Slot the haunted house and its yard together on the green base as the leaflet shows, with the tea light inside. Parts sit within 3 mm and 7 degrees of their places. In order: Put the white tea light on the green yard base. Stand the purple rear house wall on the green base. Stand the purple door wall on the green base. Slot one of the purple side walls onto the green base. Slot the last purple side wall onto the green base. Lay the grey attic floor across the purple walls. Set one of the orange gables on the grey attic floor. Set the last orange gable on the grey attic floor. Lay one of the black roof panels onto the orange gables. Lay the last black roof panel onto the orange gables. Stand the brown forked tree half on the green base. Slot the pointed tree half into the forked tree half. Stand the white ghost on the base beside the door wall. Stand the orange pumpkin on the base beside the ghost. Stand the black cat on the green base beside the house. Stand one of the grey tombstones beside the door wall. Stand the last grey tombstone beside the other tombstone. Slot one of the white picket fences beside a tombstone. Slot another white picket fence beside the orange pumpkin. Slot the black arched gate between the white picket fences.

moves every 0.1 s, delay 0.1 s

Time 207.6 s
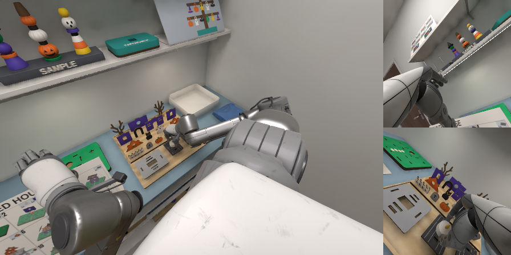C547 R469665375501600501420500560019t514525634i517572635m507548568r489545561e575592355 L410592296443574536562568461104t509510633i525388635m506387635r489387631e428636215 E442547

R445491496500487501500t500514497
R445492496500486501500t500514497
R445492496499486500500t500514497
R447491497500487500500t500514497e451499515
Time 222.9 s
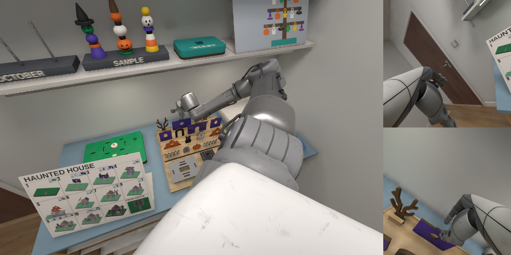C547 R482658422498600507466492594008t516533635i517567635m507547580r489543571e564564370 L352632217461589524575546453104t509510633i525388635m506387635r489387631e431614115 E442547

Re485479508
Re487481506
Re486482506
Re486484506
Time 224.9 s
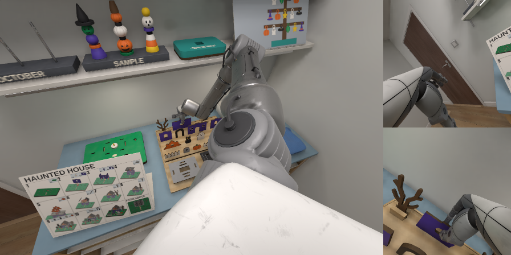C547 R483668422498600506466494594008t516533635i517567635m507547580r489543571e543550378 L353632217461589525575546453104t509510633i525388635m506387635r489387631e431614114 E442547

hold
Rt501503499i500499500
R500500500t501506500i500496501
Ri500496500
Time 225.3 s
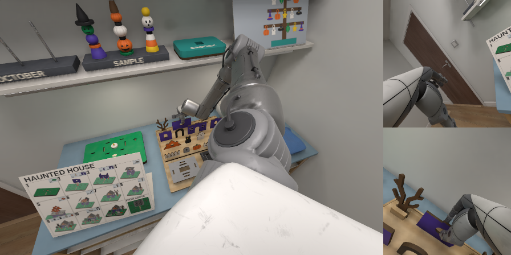C547 R483668422498600506466494594007t516534634i517567635m507547580r489543571e543550378 L353632217461589525575546453104t509510633i525388635m506387635r489387631e431614115 E442547

Rt501504500i501495500
Rt501505500i501493500
Rt501505500i501495500
Ri501494499
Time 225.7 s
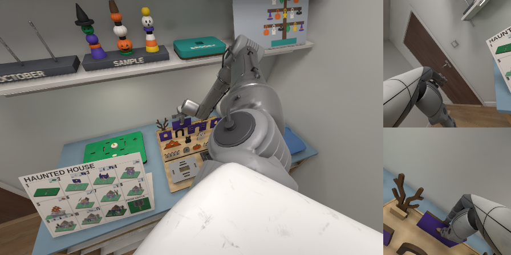C547 R482669422498600506466494594000t517540634i517562636m507547580r489543571e543550378 L353632217461589525575546453104t509510633i525388635m506387635r489387631e431614115 E442547

Rt500506498i501491497
Rt502518492i503480491m500500497r500501497
R501497499t504529486i506470485r500500497
R501489498t504532484i507469483m500500496r500500497
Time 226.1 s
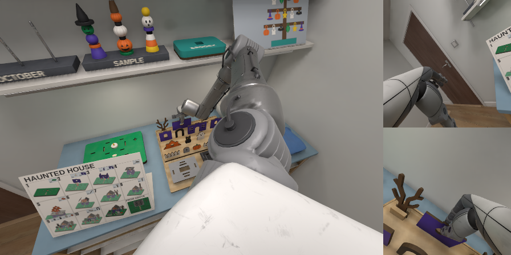C547 R482669422498600506466494594000t517541635i517558636m507547579r489544570e543550378 L352632217461589525575546453104t509510633i525388635m506387635r489387631e431614115 E442547

R500478499t504532485i506470484m500500497r500500497
R496468502501500501500t503531485m500500497r500500497
R490462506502500501500t503531485m500500497r500500497
R480467510503500501500t504531485m500500497r500501497
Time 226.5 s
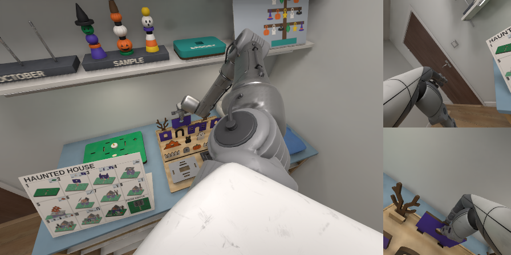C547 R482661423497600507466493594000t517542634i518558635m507547575r489544566e546545377 L353632217461589525575546453104t509510633i525388635m506387635r489387631e431614114 E442547

R471477512503500501500t504531485m500500497r500501497e484494503
R461487505503500501500t504531485m500500497r500501497e472501506
R453492495504500501500t504531485m500500497
R451495486505500501500t504531485m500501497r500501498
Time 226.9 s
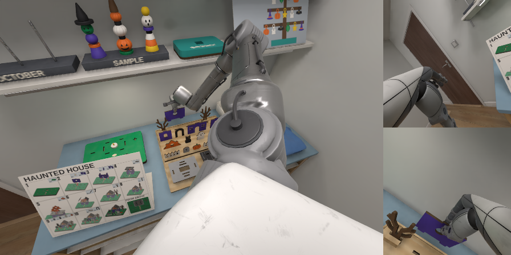C547 R470650427496599510467489594000t517542634i518558635m507547571r489545562e541541378 L352632217461589524575546453104t509510633i525388635m506387635r489387631e431614115 E442547

R451498480506500502500t504531485
R452499477506500502500t504531485r499502499e463512504
R453500477505499502500t504531485e461512502
R452501477506499502500t504531485e459515500
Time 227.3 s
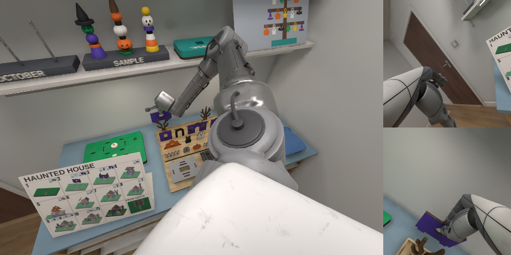C547 R449650420493598518467481592000t517542634i518558635m507548568r489546560e527546380 L353632217461589525575546453104t509510633i525388635m506387635r489387631e431614115 E442547

R452501476506500502500t504531485e458517498
R452500476506500502500t504531485e456516496
R453501476505500502500t504531485e455514493
R453501476505500502500t504531485
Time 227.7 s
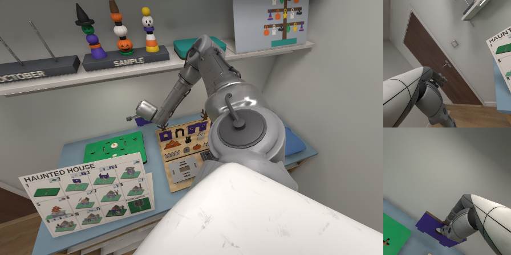C547 R428650411491596526467473590000t517542634i518558635m507548568r488547560e510551380 L353632217461589524575546453104t509510633i525388635m506387635r489387631e431614114 E442547

R452499476505500502500t504531485
R453502476505500502500t504531485
R453501477505500502500t504531485e456517483
R453502477504499502500t504531485e455515480
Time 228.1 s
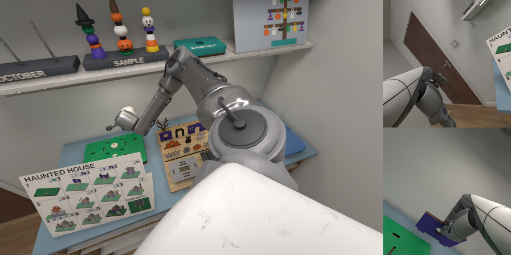C547 R407651402488594532468466588000t517542634i518558635m507548568r488547560e492559375 L353632217461589525575546453104t509510633i525388635m506387635r489387631e432614115 E442547

R453503477504499501500t504531485e457516477
R455508478t504531485e459520474
R460514481501500501500t504531485e464523473
R472520487501500501500t504531485e474524476
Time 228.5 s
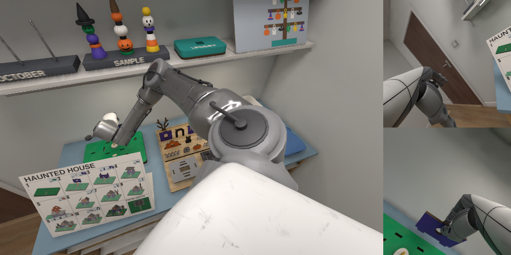C547 R387653393487592536468461586000t517542634i518558635m507548568r488547560e474566366 L353632217461589525575546453104t509510633i525388635m506387635r489387631e432614115 E442547

R486522493t504531485e482523481
R497517498t504531485
R501508500t504531485
R502503500t504531485
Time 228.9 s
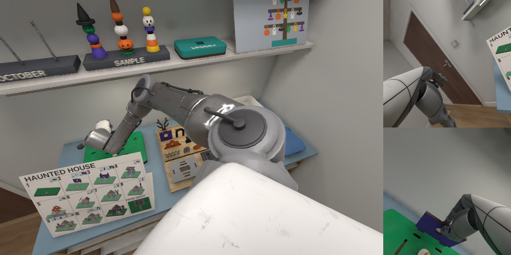C547 R379662389487592537468461586000t517542634i518558635m507548568r488547560e466574358 L353632217461589525575546453104t509510633i525388635m506387635r489387631e432614115 E442547

R502501500t504531485
Rt504531485
Rt504531485
Rt504531485
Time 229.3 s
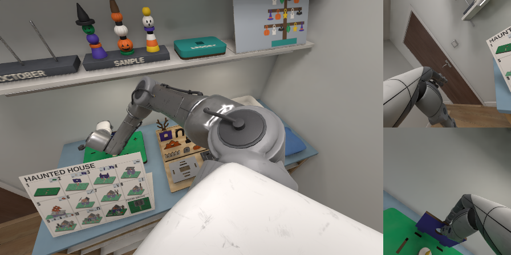C547 R379663389486592537468460586000t517542634i518558635m507548568r488547560e466575358 L353632217461589525575546453104t509510633i525388635m506387635r489387631e432614115 E442547

Rt504531485
Rt504531485
Rt504531485
R502499500t504531485
R502499501t504531485
R502499501t504531484
Rt504531484
Rt504531485
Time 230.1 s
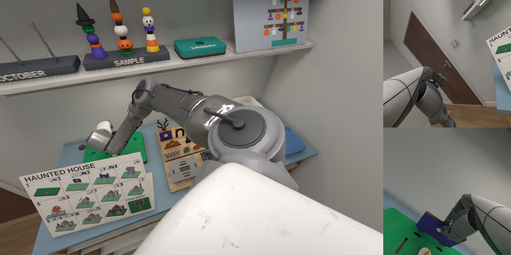C547 R379663389486592537468460586000t517543634i518558635m507548568r488547560e466575358 L353632217461589525575546453104t509510633i525388635m506387635r489387631e432614115 E442547

Rt504531485
R502501500500501500500t504531485
R502506499499502500500t504531485
R502508498498502500500t504531485
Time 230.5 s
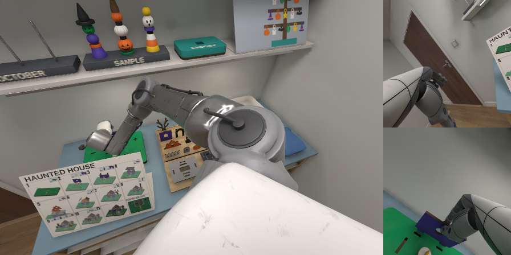C547 R379664389487592537469461586000t517543634i518558635m507548568r488547560e466575358 L353632217461589525575546453104t509510633i525388635m506387635r489387631e432614115 E442547

R502506498t504531485
R502503497t504531485
R502500497499500500500t504531485
R501498500496500498500t504531485
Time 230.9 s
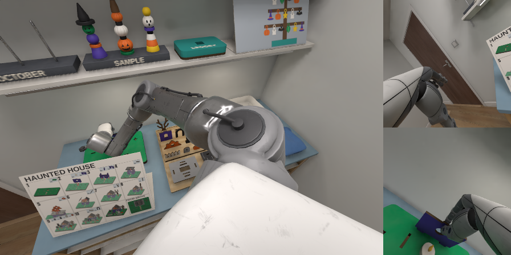C547 R379667388487593536470462588000t517543634i518558635m507548568r488547560e466578357 L353632217461589525575546453104t509510633i525388635m506387635r489387631e432614115 E442547

R500497506491500496500t504531485
R498497509488500495500t504531485
R497498511487500496500t504531485
R497499510488500496500t504531485
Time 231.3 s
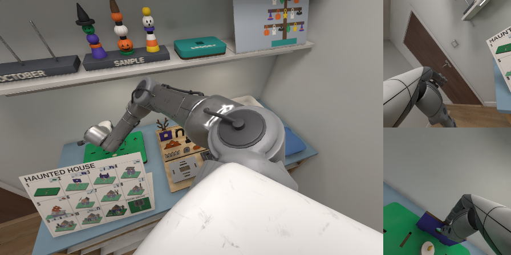C547 R379666390493597523468476592000t517543634i518558635m507548568r488547560e466575358 L353632217461589525575546453104t509510633i525388635m506387635r489387631e432614115 E442547

R498499509491500497500t504531485
R499499505494500498500t504531485
R501499502t504531485
Rt504531485
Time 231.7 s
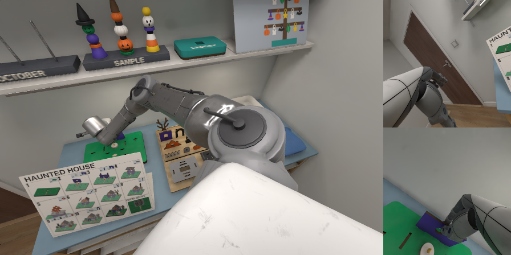C547 R377667393497599511468489594000t517543634i518558635m507548568r488547560e465574358 L353632217461589525575546453104t509510633i525388635m506387635r489387631e432614115 E442547

Rt504531485
Rt504531485
Rt504531485
R501499500t504531485
Rt504531485
Rt504531485
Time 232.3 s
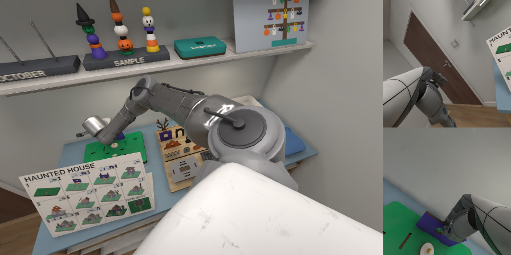C547 R378667393497599511468488594000t517543634i518558635m507548568r488547560e465574358 L353632217461589525575546453104t509510633i525388635m506387635r489387631e432614115 E442547

R501499501498500499500t504531485e496499497
R500500504495500498500t504531485e492499495
R499500505495500498500t504531485
R500500503t504531485
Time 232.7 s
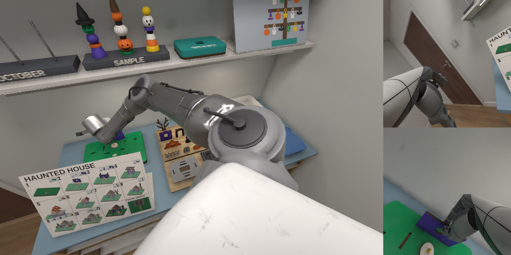C547 R377667394498600508468492594000t517543634i518558635m507548568r488547560e464573357 L353632217461589525575546453104t509510633i525388635m506387635r489387631e432614115 E442547

R501501500t504531485
Rt504531485
Rt504531485
Rt504531485
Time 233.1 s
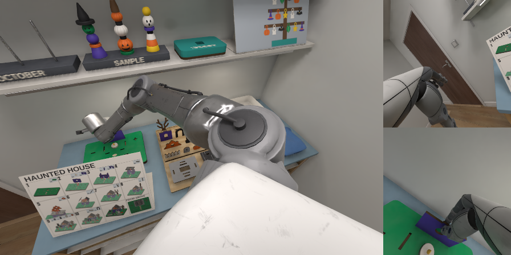C547 R377668394499600506468494594000t517543634i518558635m507548568r488547560e463573357 L353632217461589525575546453104t509510633i525388635m506387635r489387631e432614115 E442547

Rt504531485
Rt502516494i503484494
R501498500t500500501i500499500
Rt500499500i499500500
Ri499500499
Rt500500499i500500499
Rt500500499i500501499
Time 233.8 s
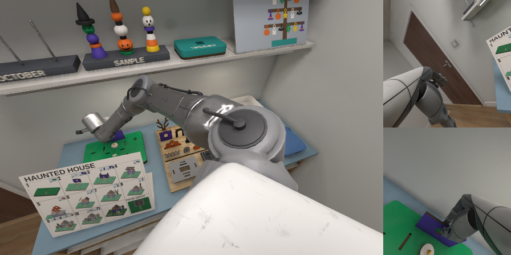C547 R377668394499600506468494594000t517540634i518560636m507548568r488547560e463573357 L353632217461589525575546453104t509510633i525388635m506387635r489387631e432614115 E442547

R502497500t499496499i499505499m500500501
R502496500t499492500i499509500m500501504r500498505
R502490500t499494500i499507500m500500505r500499505
R502481499m500499508r501499506
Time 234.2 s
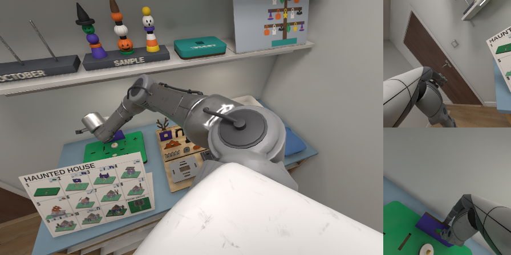C547 R377667394499600506467494594007t516535634i517567635m507549571r488546563e464573357 L353632217461589525575546453104t509510633i525388635m506387635r489387631e432614115 E442547

R507473500r501499505
R517470501t500500501m499500503r500499505e515473517
R531472503499500499500i500499501m499500502r500498504
R544478504498500499500m500500502
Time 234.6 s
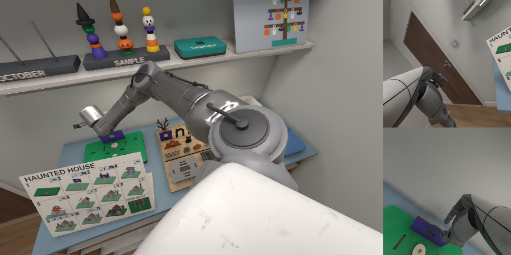C547 R381656394499600506467494594009t516533634i517569635m507548577r489544570e468565362 L353632217461589525575546453104t509510633i525388635m506387635r489387631e432614115 E442547

R552484505m500499503
R555488506498500500500m500500502e544481523
R555492506498500499500m500500501e543481518
R555494505498500499500e544484516 Le497500502
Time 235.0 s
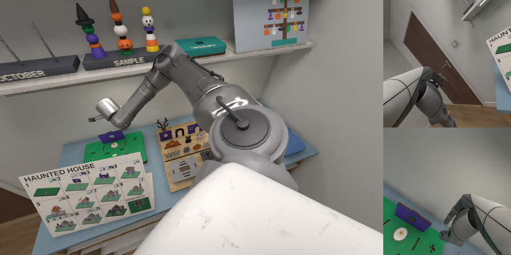C547 R402649396499600505468495594008t516533635i517568636m507547580r489543571e486554373 L353632217461589525575546453104t509510633i525388635m506387635r489387631e432614114 E442547

R556495505498500499500e545486513
R556496506497500499500
R555495508
R556497508498500499500
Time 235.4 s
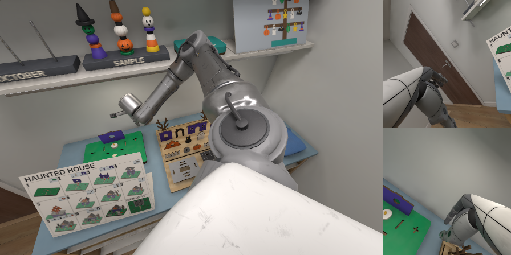C547 R425647399499600502467498595008t516533635i517568636m507547580r489543571e506548379 L353632217461589525575546453104t509510633i525388635m506387635r489387631e432614114 E442547

R556498508498500499500
R555499508498500499500e544487500
R554500509498500499500e541488497
R554501510498500499500e541488495
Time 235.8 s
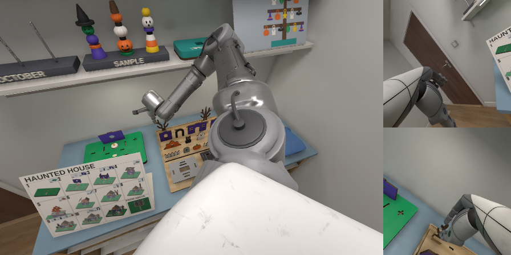C547 R448647402500600500467500594008t516533635i517568636m507547580r489543571e526544380 L353633217461589525575546453104t509510633i525388635m506387635r489387631e431614114 E442547

R554501509498499500500e540489493
R553500510e541489491
R554501510499500500500e537491490
R554502509498500499500
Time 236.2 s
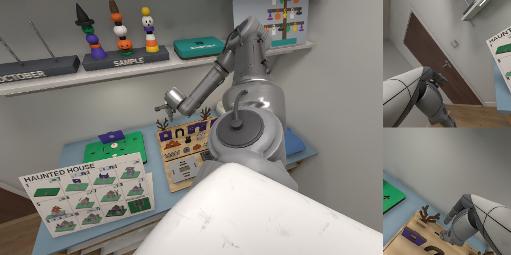C547 R471647407501600499466502594008t516533635i517568636m507547580r489543571e544538377 L353632217461589525575546453104t509510633i525388635m506387635r489387631e431613115 E442547

R553502510
R553503510
R552505509
R550510509
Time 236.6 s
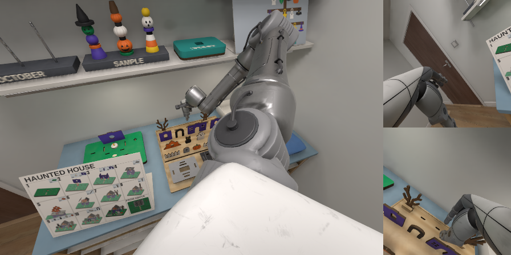C547 R493649411501600497466503594008t516533635i517568636m507547580r489543571e559534372 L352633217461589525575546453104t509510633i525388635m506387635r489387631e431614115 E442547

R540516507
R525521504
R512519501
R504512500
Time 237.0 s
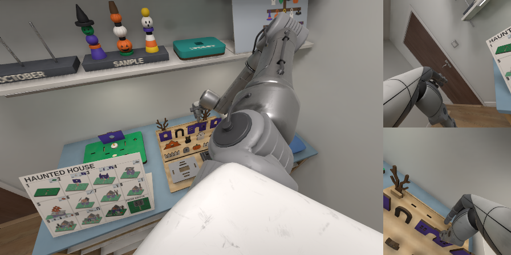C547 R508657414501600497466503594008t516533635i517568636m507547580r489543571e564535370 L352632217461589525575546453104t509510633i525388635m506387635r489387631e431614115 E442547

R501504499
R500501498
hold
hold
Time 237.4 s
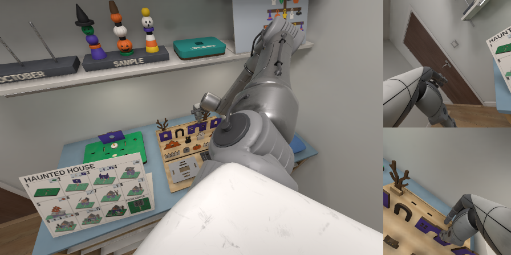C547 R508659414501600497466503594008t516533635i517568636m507547580r489543571e563537371 L352632217461589525575546453104t509510633i525388635m506387635r489387631e431614115 E442547

hold
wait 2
R500498498
R499498498
hold
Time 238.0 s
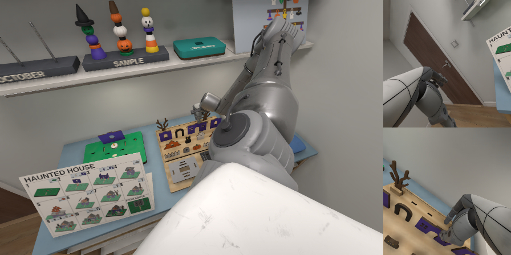C547 R508659414501600497466503594008t516533635i517568636m507547580r489543571e563537371 L352632217461589525575546453104t509510633i525388635m506387635r489387631e431614115 E442547

hold
hold
R500510499
R500520499
R500522500
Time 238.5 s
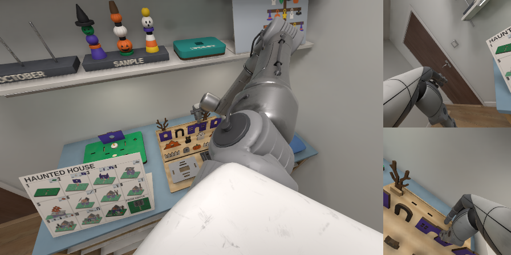C547 R508661414501600497466503594008t516533635i517568636m507547580r489543571e562538371 L352632217461589525575546453104t509510633i525388635m506387635r489387631e431614115 E442547

R500518500e491513505
R500510499e491506504
R500502498e495502502
Re500500500
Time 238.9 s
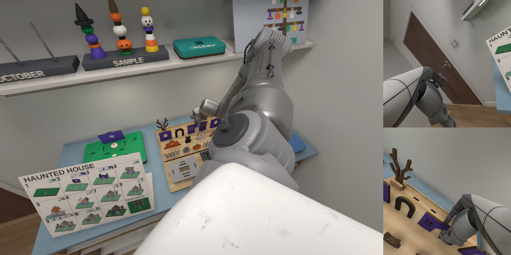C547 R507668414501600497466504594008t516533635i517568636m507547580r489543571e558543373 L352632217461589524575546453104t509510633i525388635m506387635r489387631e431614114 E442547

hold
hold
Rt501503500i500496500
R500500500t501506500i500493500
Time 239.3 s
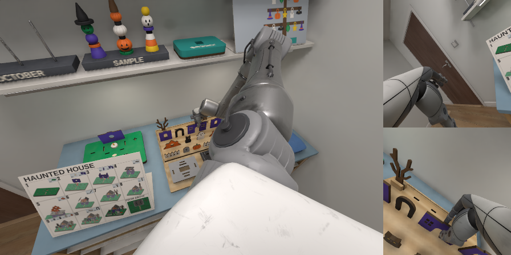C547 R508668414501600497466503594008t516533635i517568636m507547580r489543571e558543373 L352632217461589525575546453104t509510633i525388635m506387635r489387631e430613115 E442547

Rt501506500i500493500
Rt501506500i501493500
R501499498t501505500i501493499
Rt501505500
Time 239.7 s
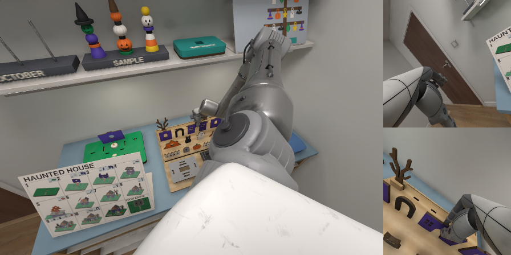C547 R507668414501600497466503594000t517539635i517561637m507547580r489543571e558543373 L352632217461589525575546453104t509510633i525388635m506387635r489387631e431613114 E442547

Rt501512496i502486495m500500499r500500499
Rt503524489i505476489m500500496r500500497
Rt504533483i507467482
R500497499t504533484m500500497r500500497
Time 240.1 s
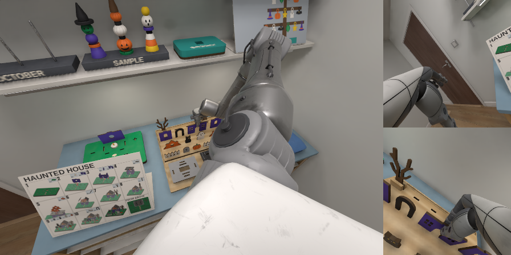C547 R508668414501600497466503594000t517541635i518557636m507547578r489543570e558543373 L352632217461589525575546453104t509510633i525388635m506387635r489387631e431613115 E442547

R500489499t504533484i507468483m500500497r500500497
R500479498t504533484m500500497r500500497
R498466497498500500500t504533484m500500497r500500497
R493457497496500499500t504532484m500500497r500501497
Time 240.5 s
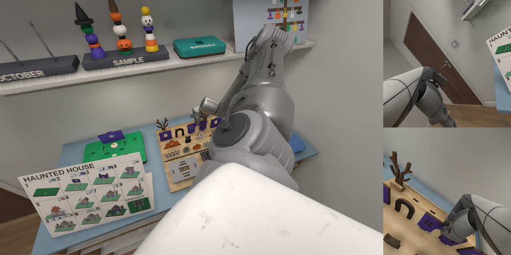C547 R508664414501600497466503594000t517541634i518557636m507547574r489543566e560540372 L352632217461589524575546453104t509510633i525388635m506387635r489387631e431613114 E442547

R482456493494500498500t504532485m500500497r500501497
R472461487493500497500t504532485m500500497r500501497
R462473482492500497500t504532485m500500497r500501498
R456485479492500497500t504532485m500501498
